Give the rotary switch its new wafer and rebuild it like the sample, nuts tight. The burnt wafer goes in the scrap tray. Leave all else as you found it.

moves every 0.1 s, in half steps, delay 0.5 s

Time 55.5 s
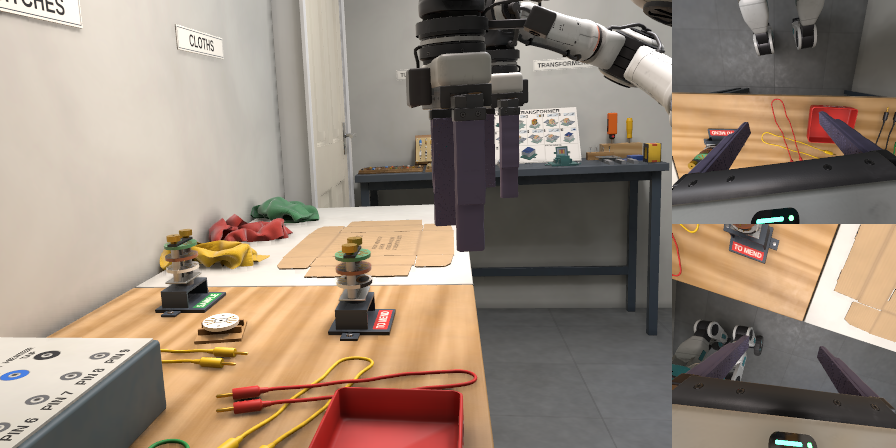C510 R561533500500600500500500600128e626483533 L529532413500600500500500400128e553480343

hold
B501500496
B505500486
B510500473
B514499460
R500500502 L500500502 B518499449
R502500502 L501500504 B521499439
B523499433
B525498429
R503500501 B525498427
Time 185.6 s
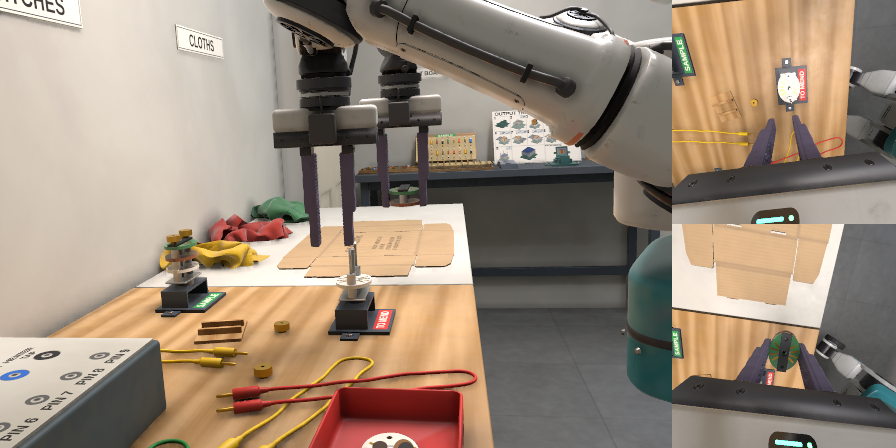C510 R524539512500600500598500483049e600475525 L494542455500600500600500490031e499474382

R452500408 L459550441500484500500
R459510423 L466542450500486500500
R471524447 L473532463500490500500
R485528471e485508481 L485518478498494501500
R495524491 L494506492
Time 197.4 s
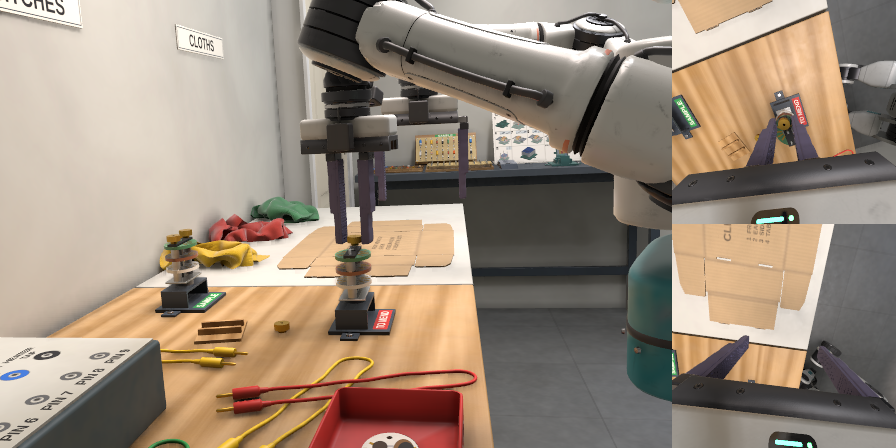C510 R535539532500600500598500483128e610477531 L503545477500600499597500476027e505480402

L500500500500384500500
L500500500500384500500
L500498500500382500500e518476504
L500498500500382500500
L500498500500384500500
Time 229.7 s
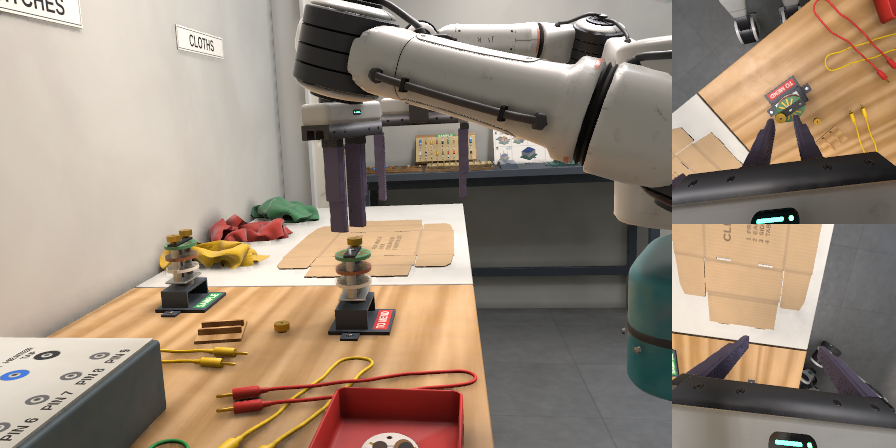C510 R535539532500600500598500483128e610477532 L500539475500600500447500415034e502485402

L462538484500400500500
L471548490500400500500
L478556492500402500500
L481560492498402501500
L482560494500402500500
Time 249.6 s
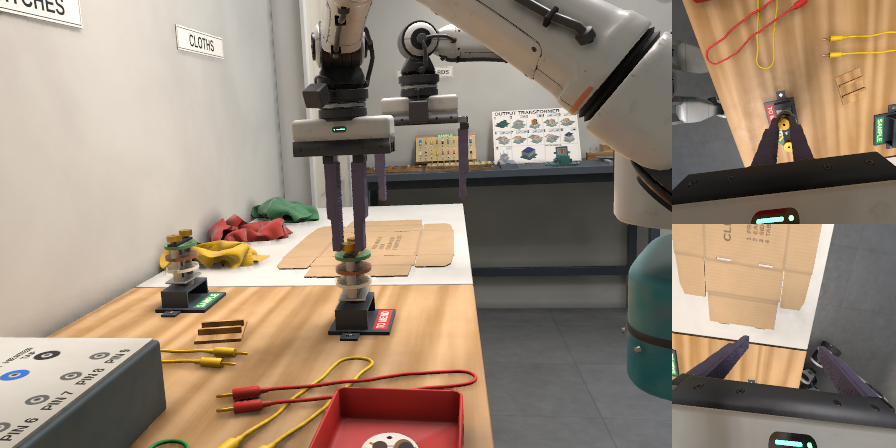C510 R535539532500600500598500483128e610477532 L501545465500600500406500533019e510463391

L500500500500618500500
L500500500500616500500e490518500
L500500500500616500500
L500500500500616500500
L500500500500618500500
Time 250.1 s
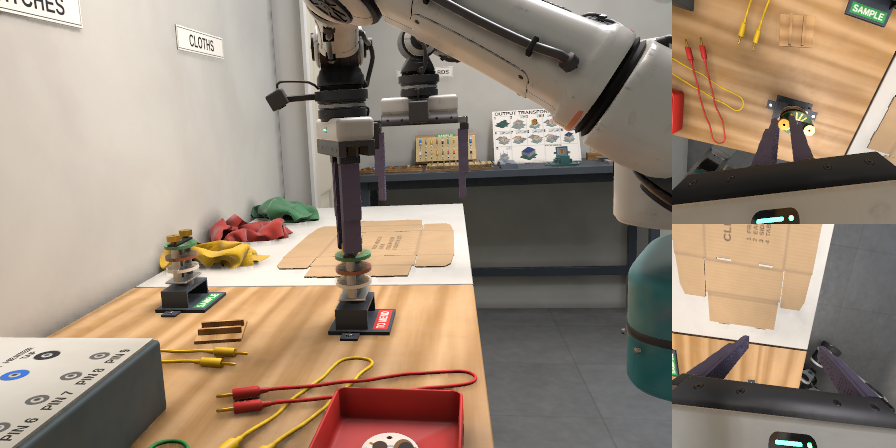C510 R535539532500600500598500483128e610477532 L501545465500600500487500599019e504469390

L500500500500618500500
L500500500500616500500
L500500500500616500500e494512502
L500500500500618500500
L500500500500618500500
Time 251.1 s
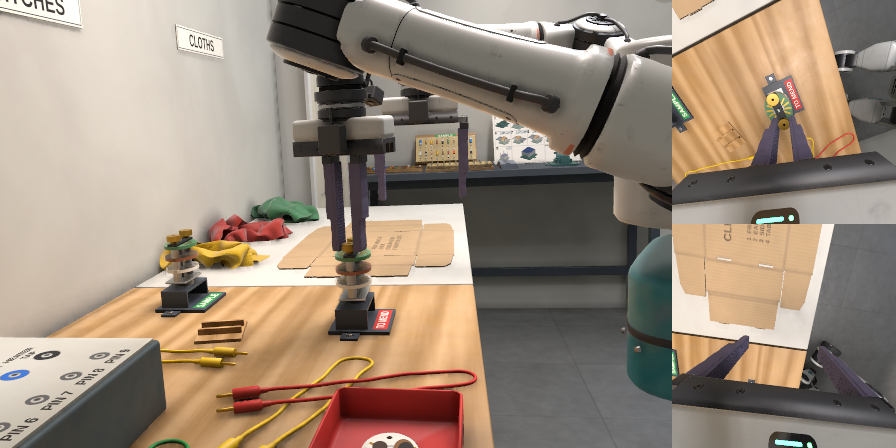C510 R535538532500600500598500483128e610477532 L501545465500600500585500448019e498481390

L500500500500616500500
L500500500500618500500
L500500500500618500500
L500500500500608500510
L500500500500566500508e499502498
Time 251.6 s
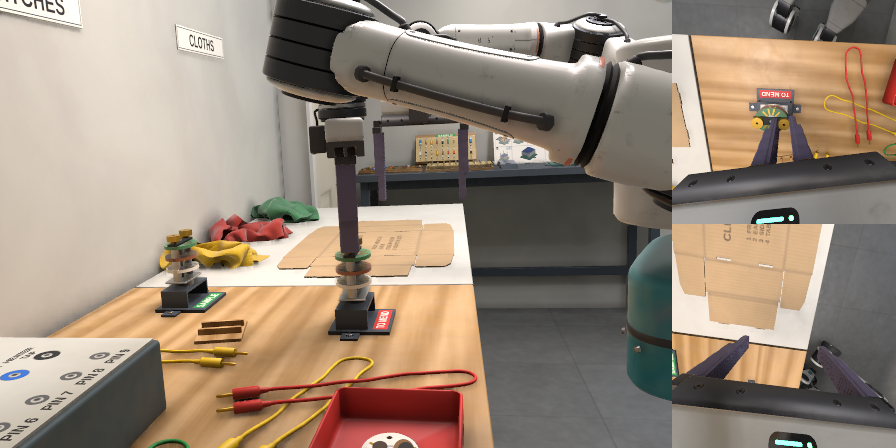C510 R535539532500600500598500483128e610477532 L501545465500600500490500400019e497486390

L500500500500522500500
L500500500500504500500
hold
hold
L500500500500492500500
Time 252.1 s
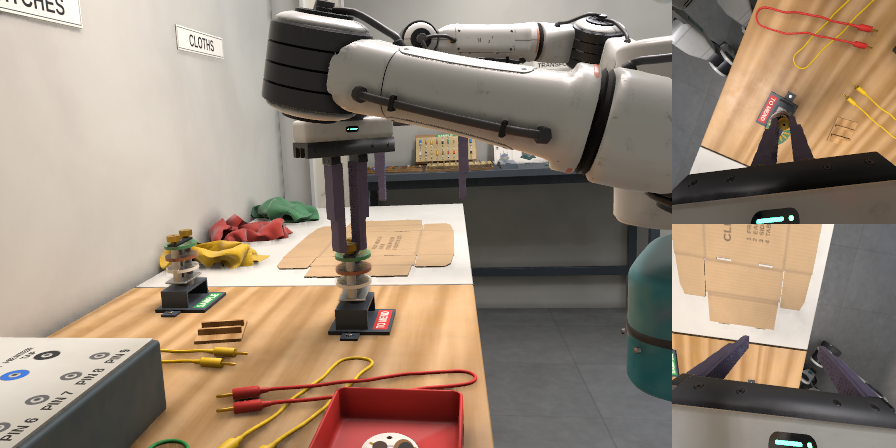C510 R535539532500600500598500483128e610477532 L501545465500600500407500463019e496490391

L500500500500450500500
L500500500500406500500
L500500500500386500500
L500500500500382500500e505482496
L500500500500384500500
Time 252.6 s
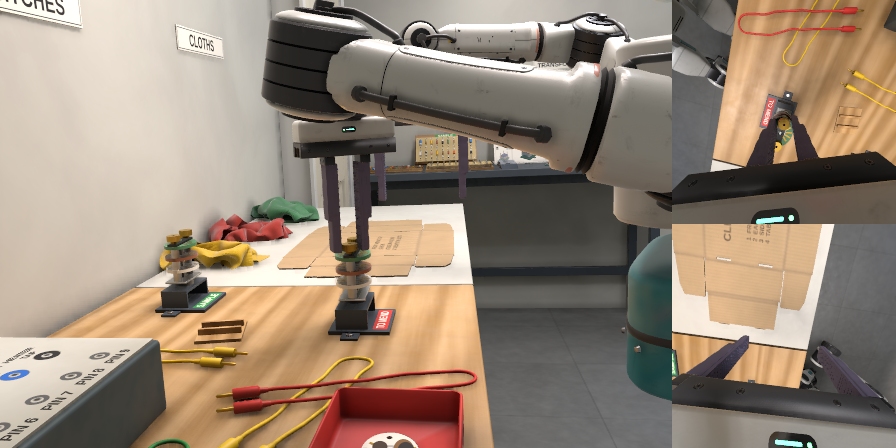C510 R535539532500600500598500483128e610477532 L501545465500600500404500472027e496489390

L500500500500384500500
L500500500502382499500
L500500500500382500500
L500498500500384500500e507480499
L500500500500384500500
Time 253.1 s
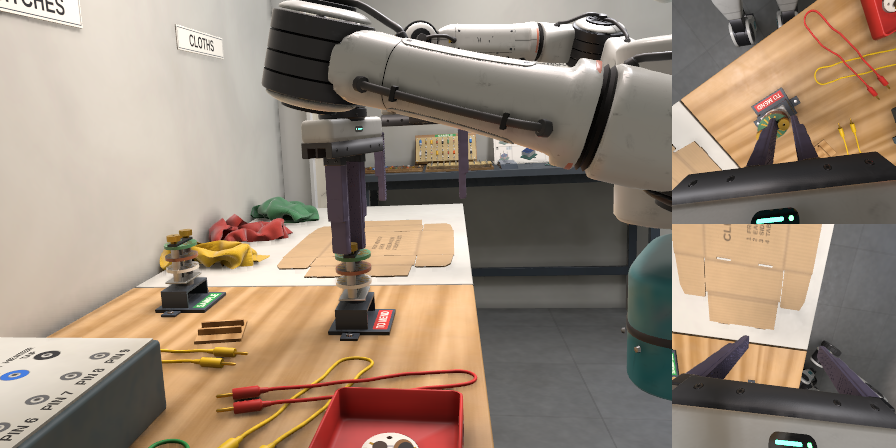C510 R535539532500600500598500483128e610477532 L501546465500600500455500411027e496487390

L500500500500384500500
L500500500500384500500
L501500502500382500500e510478500
L501500502501382502500
L500500500500384500500
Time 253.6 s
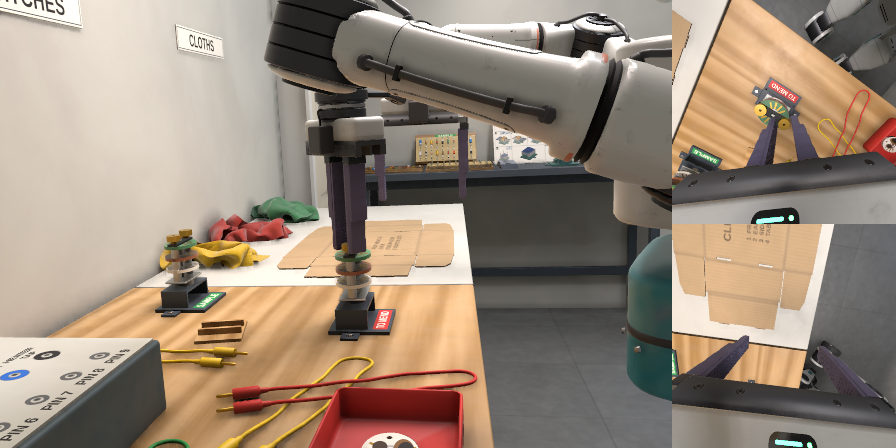C510 R535539532500600500598500483128e610477532 L501545465500600500561500420027e498483390

L499500498500384500500
L500500500500384500500
L502500499500384500500e514474502
L500500500500382500500
L500498500500382500500
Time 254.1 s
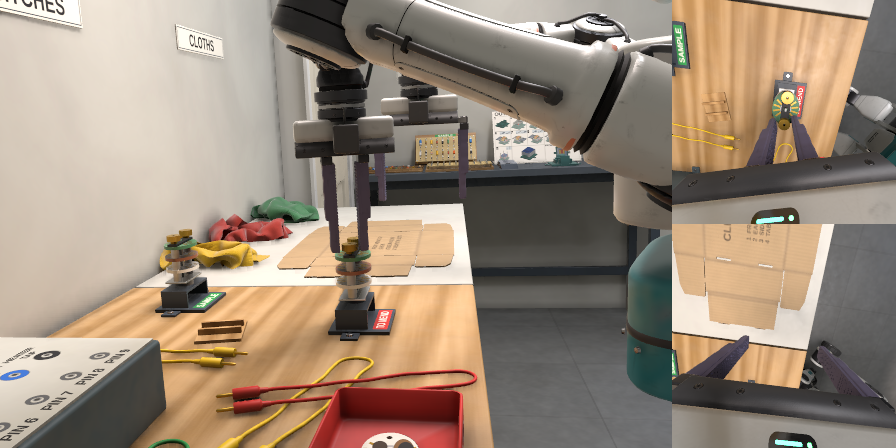C510 R535539532500600500598500483128e610478532 L501545465500600500598500520027e500477390

L500500500500384500500
L500500500500384500500
L500500500500384500500
L500500500500384500500
L500500500500382500500e526470510
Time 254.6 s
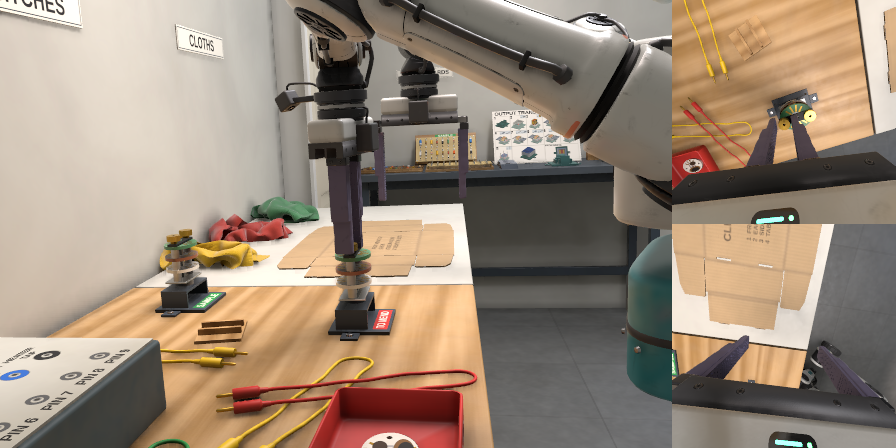C510 R535539532500600500598500483128e610477532 L501546465500600500525500597027e503472390

L500498500500390500473
L500498500500434500500
L500500500500478500500
hold
hold
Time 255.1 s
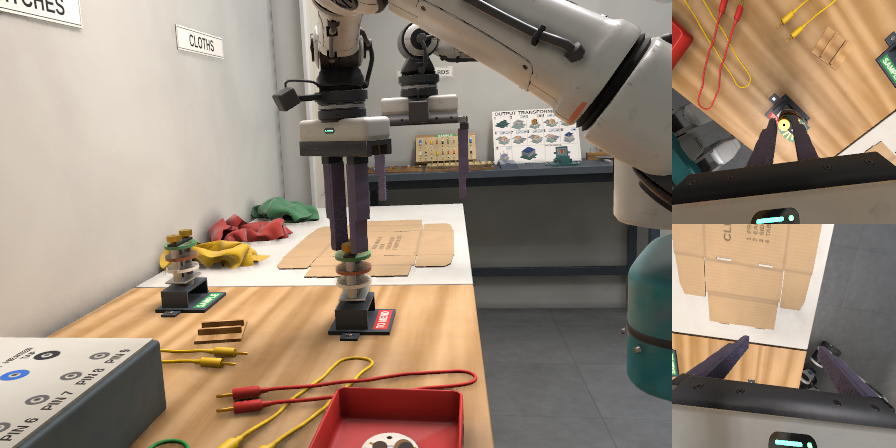C510 R535539532500600500598500483128e610477532 L501546465500600500424500565027e507466390

hold
hold
hold
hold
hold
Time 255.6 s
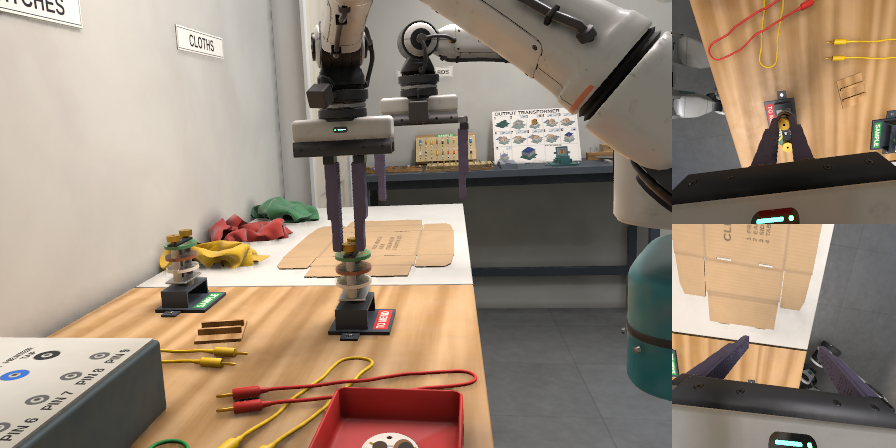C510 R535539532500600500598500483128e610477532 L501545465500600500402500518019e511462392

hold
L501500502
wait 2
L501500502500550500500
L501500502500600500500
L501502502499616498500
L501502502500616500500
L501502502502616499500
L500502500502618499500
L500502500500618500500e485522497
L501502502500618500500
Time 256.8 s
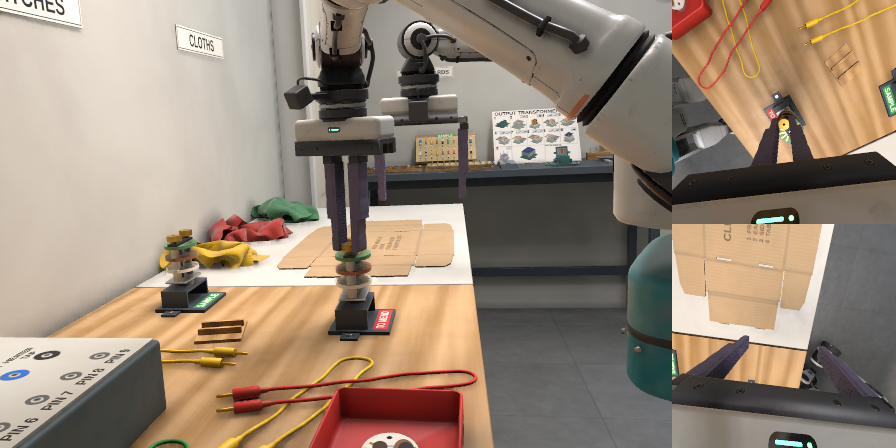C510 R535539532500600500598500483128e610477532 L501545465500600500421500561018e509464391

L501502502500618500500
L501502502499618498500
L501502502499618498500
L501502502500618500500e492518499
L501502502502616499500
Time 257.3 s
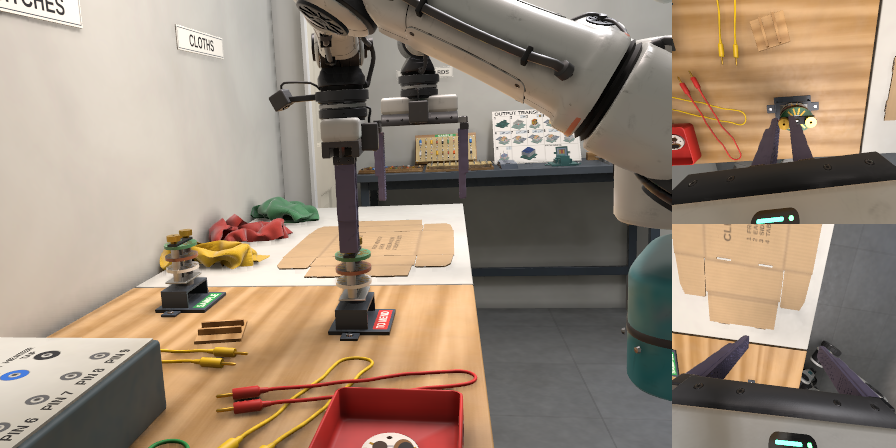C510 R535539532500600500598500483128e610477532 L501545465500600500520500598018e503471390

L501502502502616499500
L501502502500618500500
L501502502500618500500
L501502502499618498500e495514504
L501502502499618498500
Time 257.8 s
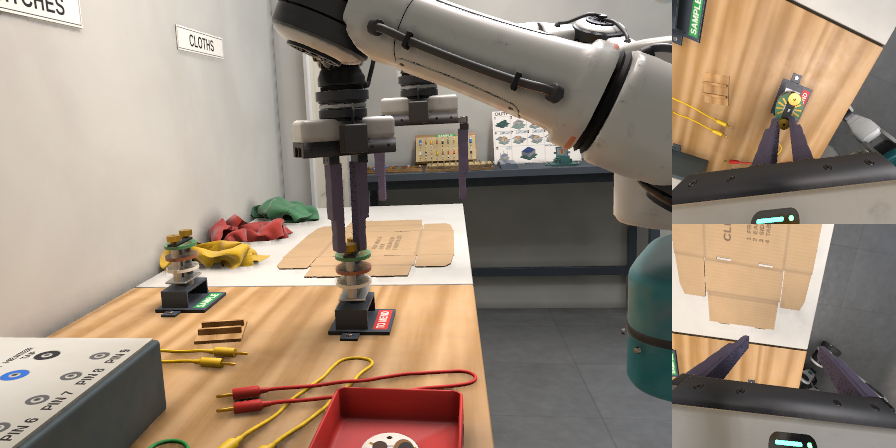C510 R535539532500600500598500483128e610478532 L501545465500600500597501524018e500477390

L501502502500618500500
L501502502500618500500
L501502502500616500500
L501502502500616500500e497510502
L501502502499618498500
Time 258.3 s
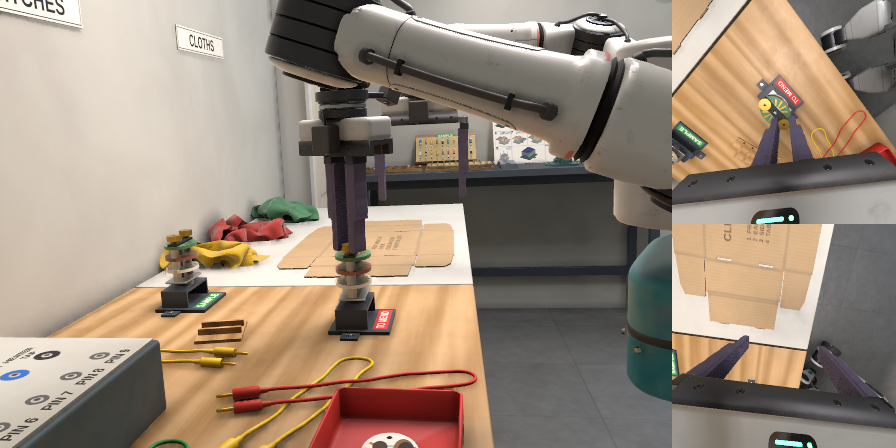C510 R535538532500600500598500483128e610477531 L501545465499600500564500423018e498482390

L501502502499618498500
L501502502500618500500
L501502502500610500510
L501500502500568500509
hold
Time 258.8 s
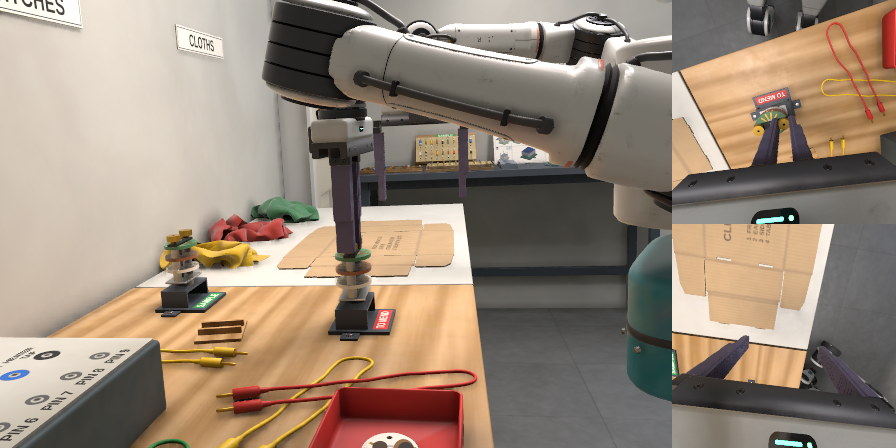C510 R535539532500600500598500483128e610477532 L501546465500600500449500414018e496487390

L500502500500504500500
L499502498500492500500
L499500498500450500500
L500500500500406500500e503484495
L500500500500386500500
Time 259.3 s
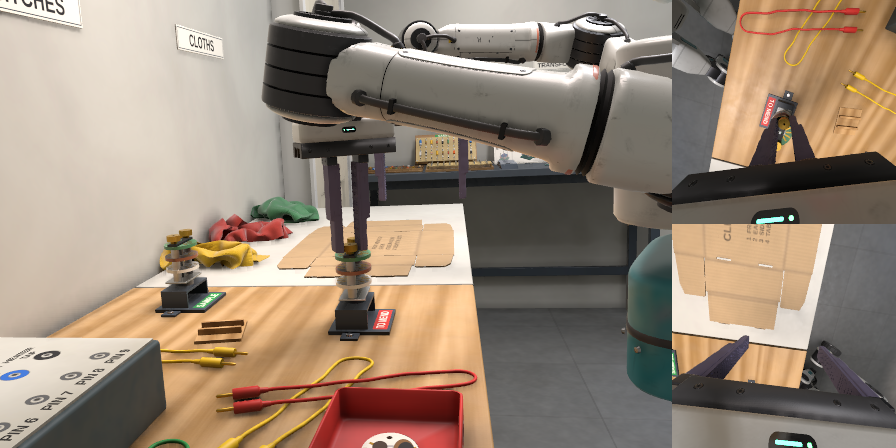C510 R535539532500600500598500483128e610477532 L501545465500600500404500472028e496490391

L500498500500382500500
L500500500500382500500
L500500500500384500500
L500500500500384500500e506482498
L500500500500384500500
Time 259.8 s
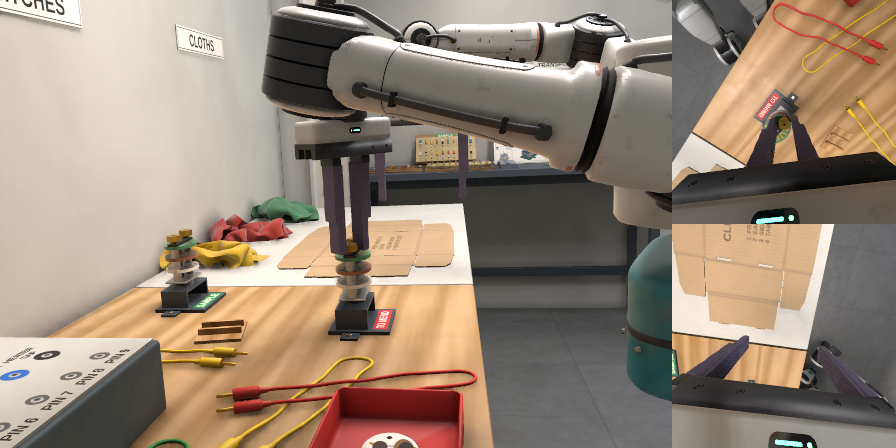C510 R535539532500600500598500483128e610477532 L501546465500600500428500431027e496489390

L500500500500382500500
L500500500502382499500
L500500500500384500500
L500500500500384500500e509478498
L500500500501384502500
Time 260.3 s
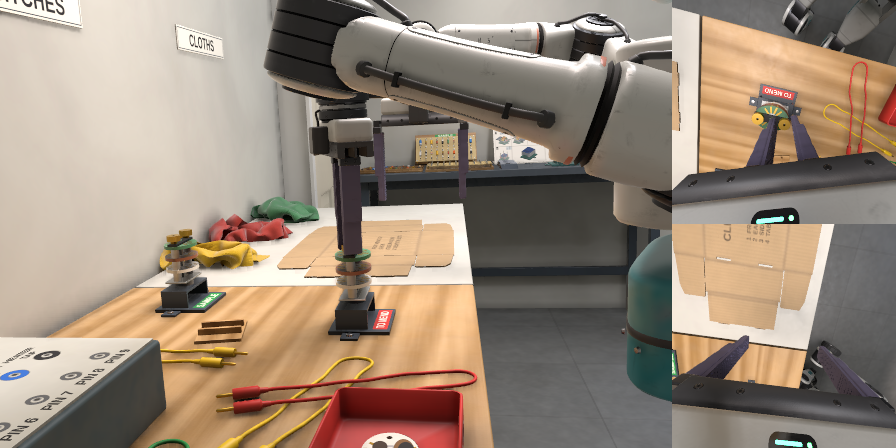C510 R535539532500600500598500483128e610478532 L501546465500600500531500405027e497485390

L500498500500384500500
L503500500500382500500
L500500500500382500500
L500500500500384500500e512476499
L498500501500384500500
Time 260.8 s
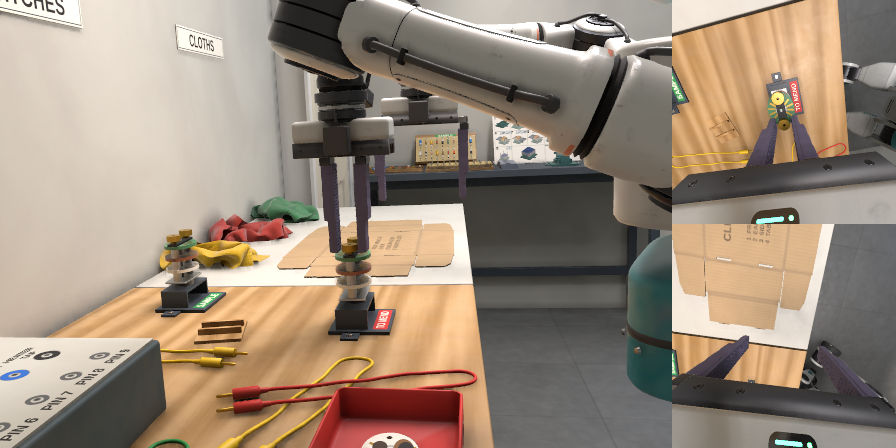C510 R535539532500600500598500483128e610478531 L501546465500600500599500486027e499480390

L500500500500384500500
L500500500500384500500
L500500500500382500500
L500500500500382500500e519472505
L500498500500384500500
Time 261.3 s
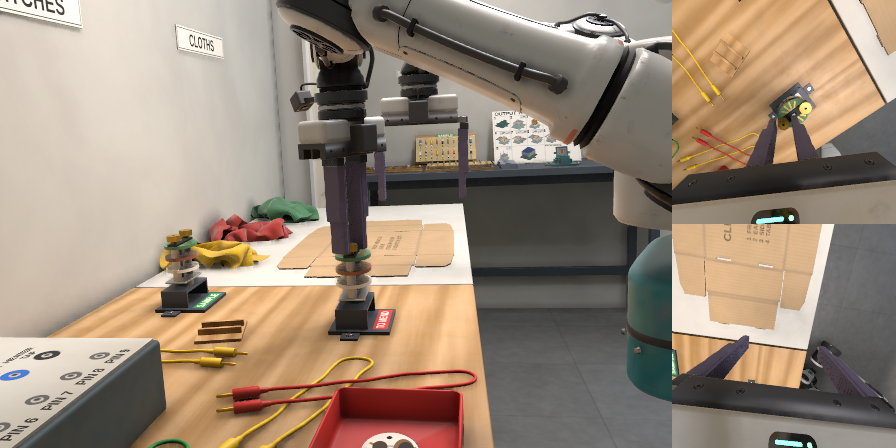C510 R535538532500600500598500483128e610477531 L501546465500600500556500583027e501475390

L502498499500384500500
L502500499500384500500
L500500500500392500473
L498500501500432500500
hold
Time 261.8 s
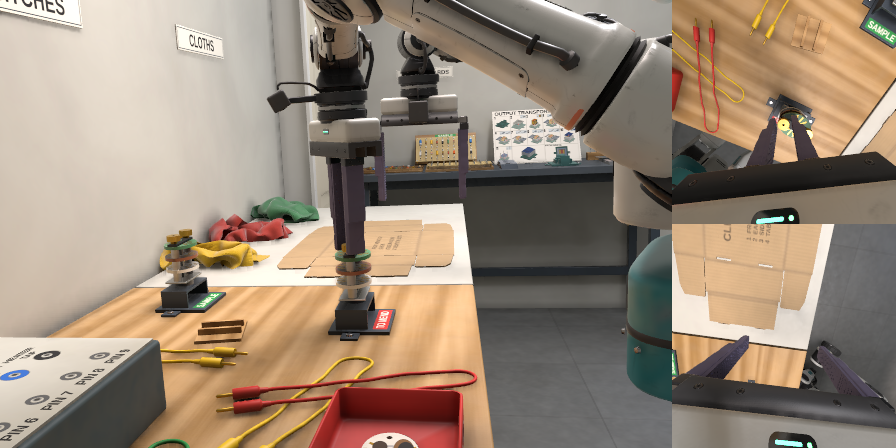C510 R535539532500600500598500483128e610477532 L501546465500600500449500586027e505468390

hold
L500500500499500498500
hold
hold
L500500500500550500500
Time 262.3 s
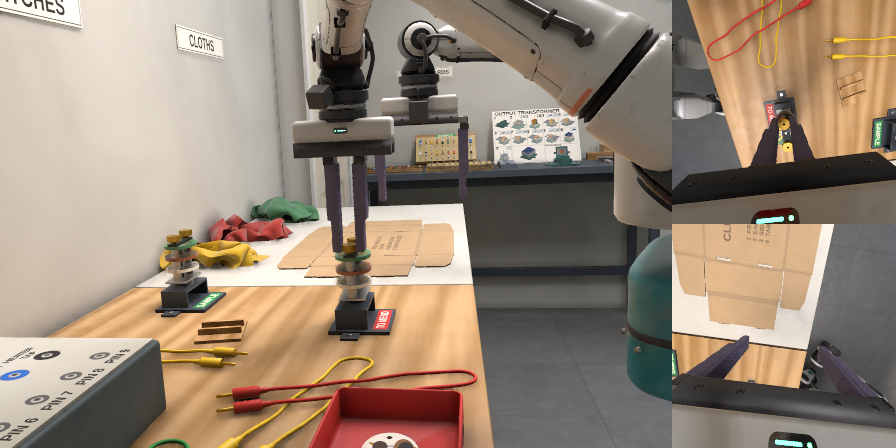C510 R535539532500600500598500483128e610477532 L501546465500600500402500518020e510463391

L500500500500600500500
L500500500500616500500
L500500500500616500500
L500500500500616500500e483520495
L500500500500618500500
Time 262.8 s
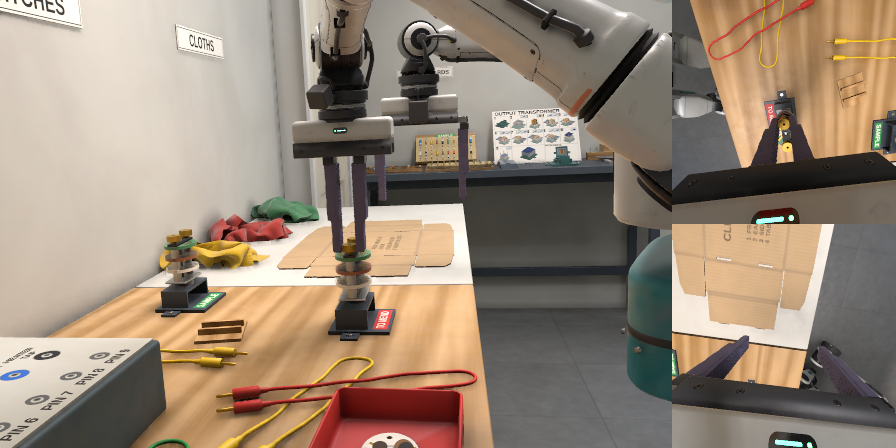C510 R535539532500600500598500483128e610477532 L501546465500600500405500532019e509464391

L500500500500618500500
L500500500500616500500
L500500500499616498500
L500500503499616498500
L500500503500616500500e493516501
